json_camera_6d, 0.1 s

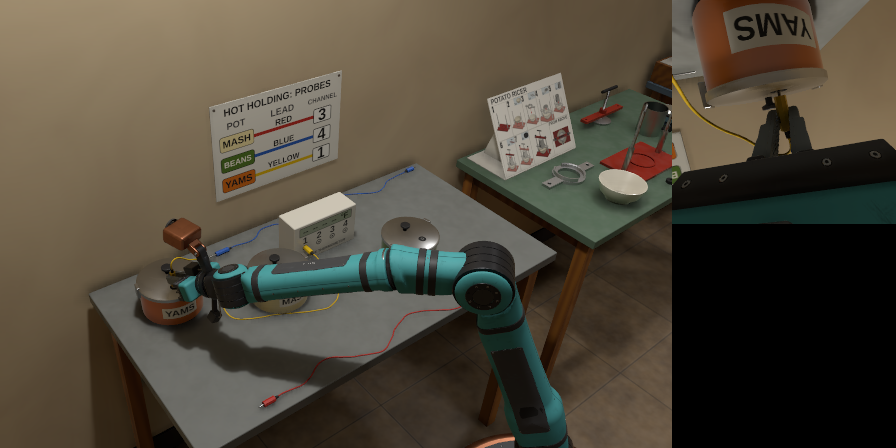R -396 132 1643, -75 -3 66, -60 45 -66, 14. Base. Camera 1234, 4 -80 -59
{"arm": {"position": [-0.396, 0.132, 1.643], "rotation": [0.280, 0.890, 0.359, -0.602, 0.455, -0.657], "gripper": 0.014}, "base": [0.000, 0.000, 0.000]}

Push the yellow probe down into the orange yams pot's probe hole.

{"arm": {"position": [-0.397, 0.141, 1.650], "rotation": [0.287, 0.890, 0.353, -0.602, 0.454, -0.657], "gripper": 0.000}, "base": [0.000, 0.000, 0.000]}
